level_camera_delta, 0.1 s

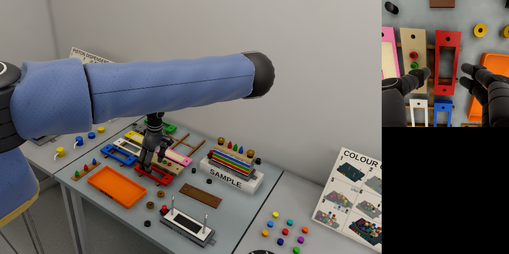R -90 876 1000, 0 100 0, -54 0 -84, 59, tips 0 -41 177, 15 40 178, -15 40 178. Base. Camera 948, 4 56 83, 100 -7 0

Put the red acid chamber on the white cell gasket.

R500504499500500500501t500500500i500500500m500500500 B500500500
